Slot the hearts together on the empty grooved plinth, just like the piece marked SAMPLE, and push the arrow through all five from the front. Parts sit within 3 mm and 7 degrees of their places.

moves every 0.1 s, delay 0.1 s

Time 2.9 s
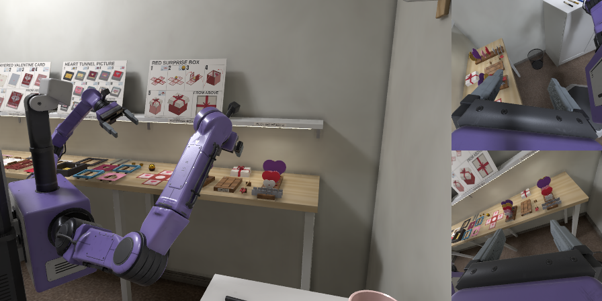C514 R498555490511544589593527475094e455593398 L400554570575553460437539433094e300583604

hold
R500498500 L500498500
R500493500e500493500 L500493500e500493500
R500486500e500486500 L500486500e500486500
R499479500e500479500 L500479500e500479500
R499473500e500475501 L499473500e501475500
R500470500e501472502 L500470500e502473500
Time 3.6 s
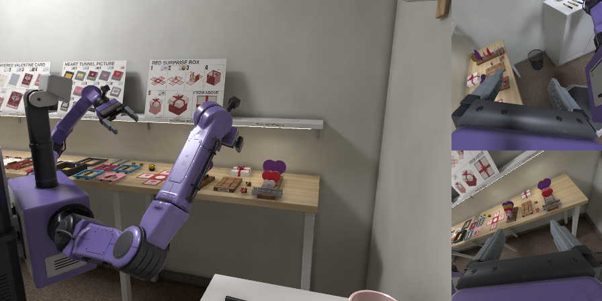C514 R498551490511544589593527475094e455589398 L400549570575553460437539433094e300579604

R500471500e500472501 L500471500e502473500
R500474500e500474500 L500474500e500474500
R500475500e500475499 L500475500e499475500
R500474500e500475500 L500474500e499474500
R500475500e500475500 L500475500e500475500
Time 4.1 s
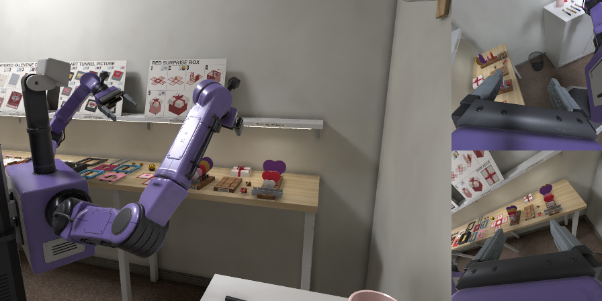C514 R498538490511544589593527475094e456576398 L400536570575553460437539433094e301566604

R500476500e500476500 L500476500e500476500
R500476500e500476500 L500476500e500476500
R500475500e500476500 L500475500e500476500
R500475500e500476500 L500475500e500476500
R500477500e500476500 L499476500e499476500
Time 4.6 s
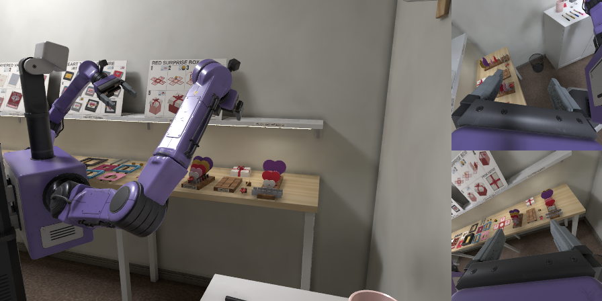C514 R498526490511544589593527475094e456565399 L400525570575553460437539433094e301555604

R500479500e499478498 L500479500e498477500
R500484500e499481497 L500484500e497481500
R500490500 L500491499e498489501
Le500496501
hold
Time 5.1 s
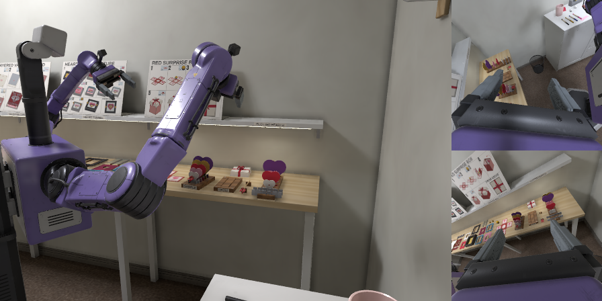C514 R498518490511544589593527475094e455555398 L400516569575553460437539433094e300546604

R500500500
hold
hold
B500500499
B500500493
B500500482
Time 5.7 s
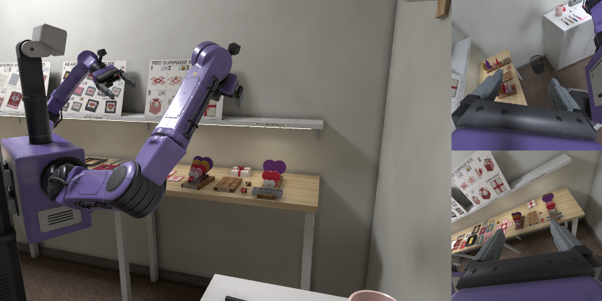C514 R498517489511544589593527475094e455555398 L400516569575553460437539433094e300546604

B500500469
R501500498 B500500458
L501499499 B500500449
R500500498 B500500440
B500500432
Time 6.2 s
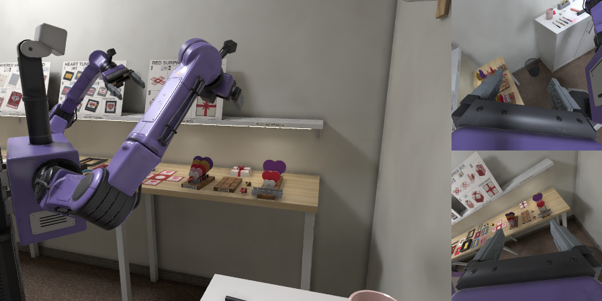C514 R498518469523544587588527462094e445555386 L412516562569553450428539442094e315546609

L500500499 B500500426
B500500422
R500499499 L500500499 B500500419
B500500417
B500500418
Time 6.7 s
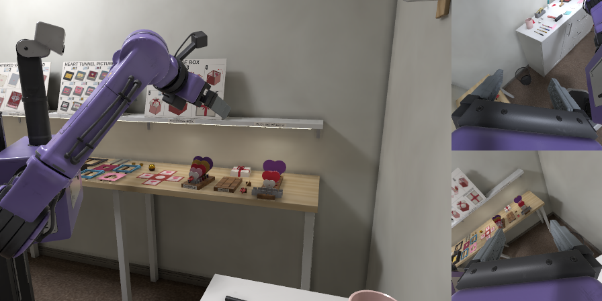C514 R489517428546544577575527439094e416556364 L432516541552553434415538464094e350545613

R499500500 B500500420
B500500425
B500500430
B500500438
B500500446
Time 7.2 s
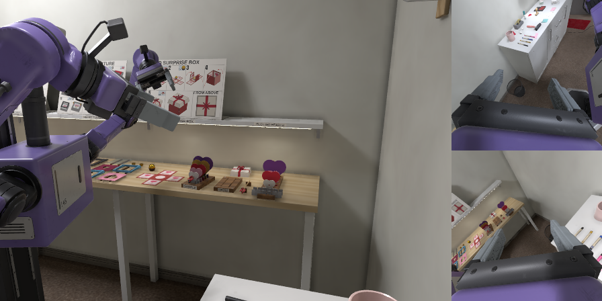C514 R469517392565544562556527421094e381556350 L445516516532553422408538488094e387545608

R501500501 L500500501 B500500456
B500500466
R501500502 B500500478
B500500490
R501499502 L500500502 B505500498
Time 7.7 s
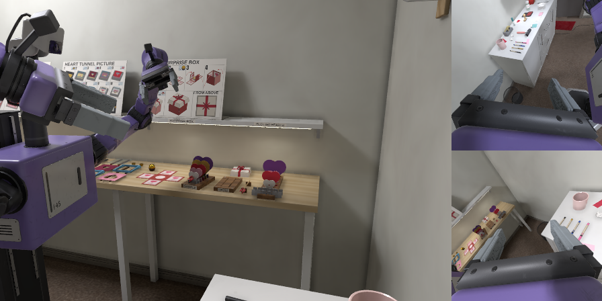C514 R457518378573544553545527415094e361555347 L449516504522553418408539500094e405545601

B515500500
B527500500
B539500499
B549500499
B558500499
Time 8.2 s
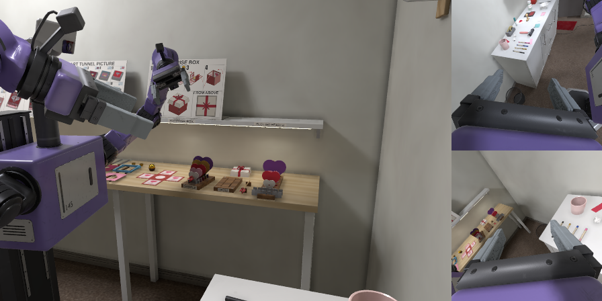C514 R469517376573544552545527415094e370555345 L461516502522553418408539500094e416546599

B564500499
B567500498
B568500498
B566500498
B562500498
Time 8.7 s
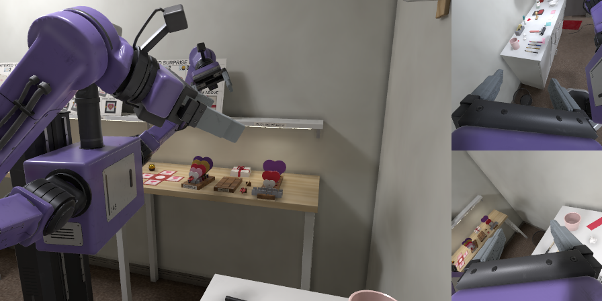C514 R503517371573544552544527415094e402555341 L495516497521553418408539501094e449546595

B555500498
B547500498
B536500499
B525500499
B512500500
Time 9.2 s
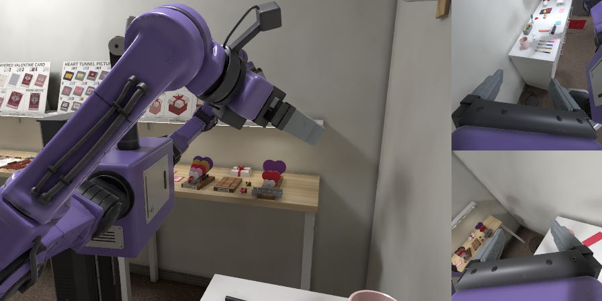C514 R526518367573544552544527414094e428555337 L519517493521553418408538502094e476546591

B503500505
B499500515
B499500528
R502501502 B500500540
L502501502 B500500550
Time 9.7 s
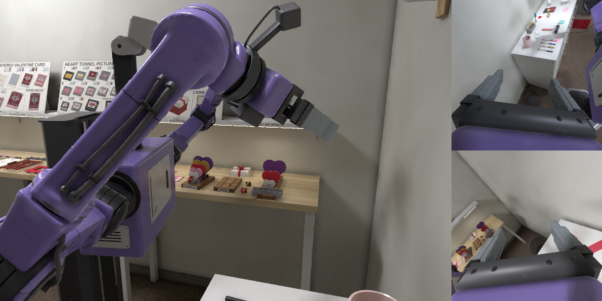C514 R533517372571544555548527417094e436555337 L519516498525553419408539497094e475546592

R501500502 L500500502 B500500560
B500500568
R499499501 B500500574
R501500501 B500500578
B500500580
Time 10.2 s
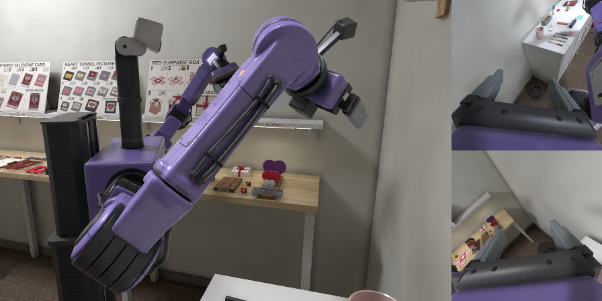C514 R553517402556544570566527430094e465555344 L511516521543553427411539475094e447546601

B500500581
B500500579
B500500576
B500500570
B500500562
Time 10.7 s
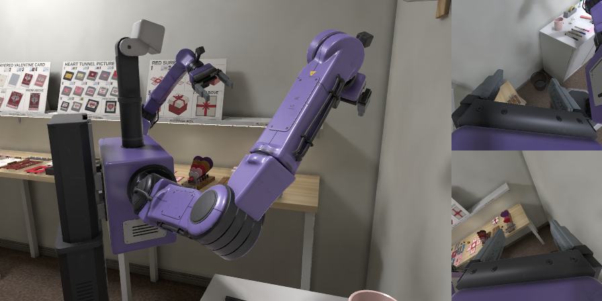C514 R568517442534544583583527452094e499555362 L493516544562553442422539451094e409546603

B500500552
B500500542
R500500498 B500500531
B500500519
R500500498 L501500499
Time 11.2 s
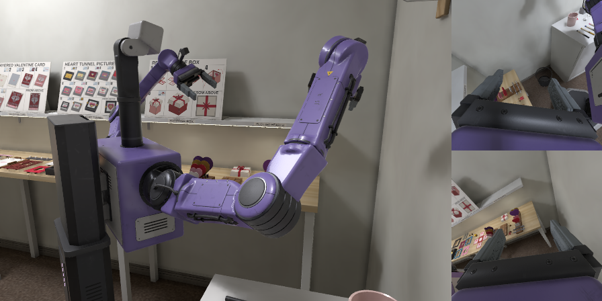C514 R571517466520544587590527466094e518555377 L481516555570553453430539439094e386546599

R500500498
hold
hold
hold
R500492504500503500500 L504506501500499501460
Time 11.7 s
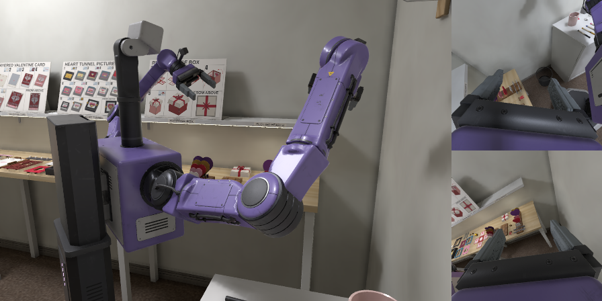C514 R571518466520544588590527466094e519555379 L481516555571553453431539439094e384546599

R502484508500507500500 L510514501500497503460
R503470514500512500500 L518526502499494505460
R504461519500517500500 L524536503498492507500
R503452523500520500500 L529544504498491508460
R504448525500522499500 L532549504498490509464
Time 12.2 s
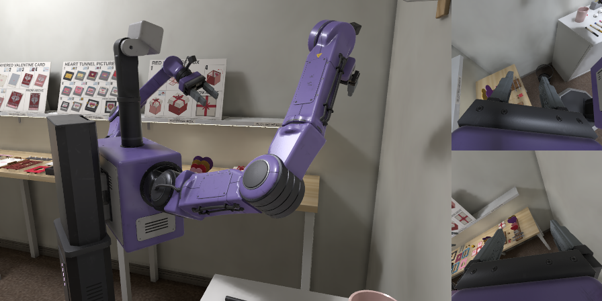C514 R572506471534544583583528452094e520548382 L488526555570558458433533433043e386546599

R504445525500523499500 L534551504499489510500
R504445525500523499500e496452540 L535552504498489511500
R504446524501523500500 L535552504498489510500
R504447524501523500500 L534552504498489510500
R505447524500523499500 L534552504499488510500
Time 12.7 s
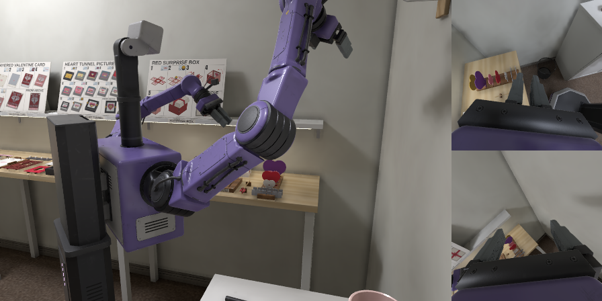C514 R574482482560545566561528426094e519526398 L504550557566568467441520422018e393546601

R503448523500522499500 L534551504499488510500
R502454520500519499500 L534551504499488510500
R502462516501516499500 L534551504498489510500
R502472511500512499500 L535551503498489510500
R502481506500509499500 L535551503498489510500
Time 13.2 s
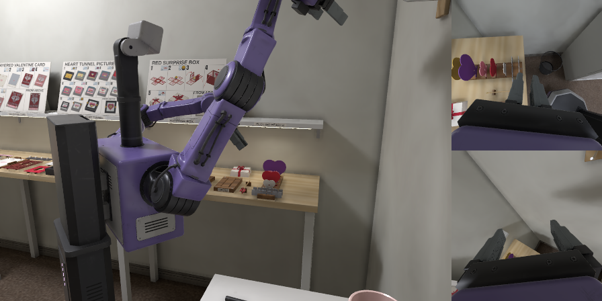C514 R575461492577545546537528411094e507507426 L519574559559577477453509412018e407545600

R501490503 L534550503499489509500
L532549503499489509500
L528544503499490508500
L524538502499492506500
L517529502500495504500
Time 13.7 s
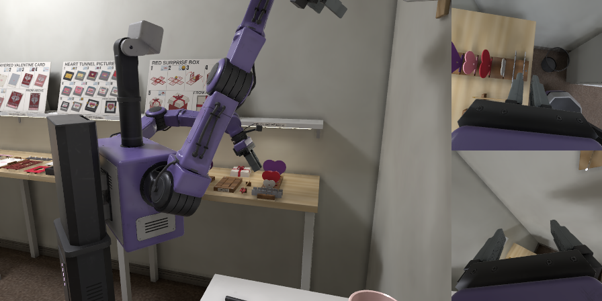C514 R576458493580544541532527409094e502505439 L534596560550585484467501406018e425547597

L512522501500497502500
L507514500500498501500
L504508500
L501505500
L500503500
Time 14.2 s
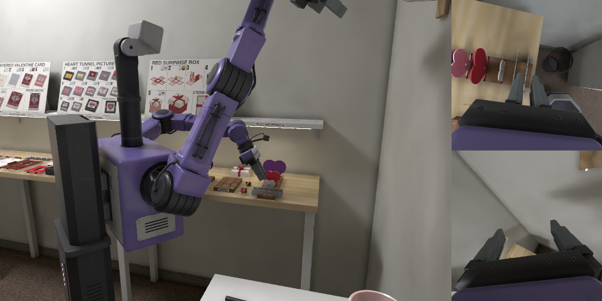C514 R576457493580544541532527409094e502505439 L538604560548587485471500404018e432550595

L500502500
L500501500
hold
hold
hold
L503506499
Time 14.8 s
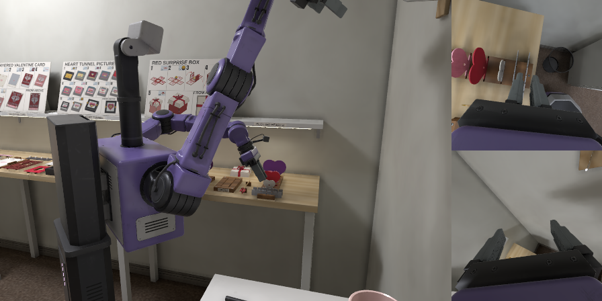C514 R576457493580544541532527409094e502505439 L538605560548587485471500404018e432550595

L506513497
L509520496
L509523496
L508522497
L506519498
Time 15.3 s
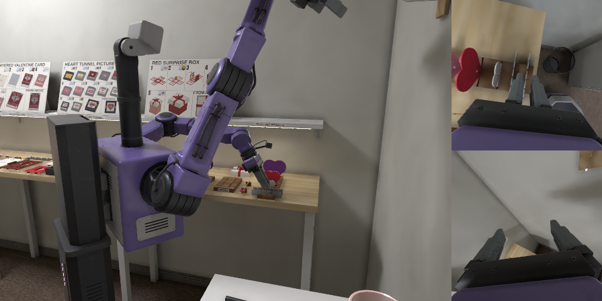C514 R576458493580544541532527409094e502505439 L541611559548587485471500404018e436553594

L504514499
L502511500
L501506499
hold
hold
